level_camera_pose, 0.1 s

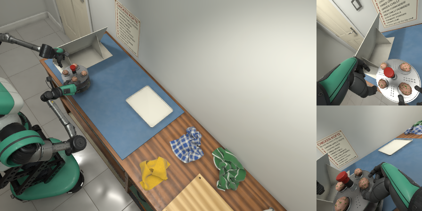R -403 1196 860, 0 47 88, 100 0 1, 29, tips 15 16 124, 15 77 126, 7 43 74, -10 40 66, -21 39 59. L -472 1101 936, 0 100 -1, -1 -1 -100, 32, tips 15 -14 124, 15 -79 126, 7 -43 74, -9 -40 66, -21 -39 59. Base. Camera 1354, 11 85 51, 99 -13 0
R399799465500547588600500501029t500500500i500500500m500500500r500500500l500500500 L382775484500600499499499400032t500500500i500500500m500500500r500500500l500500500 B500500500

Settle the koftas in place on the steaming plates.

R399799469500547588600500501029 L382775484501600499499499400032m500500499
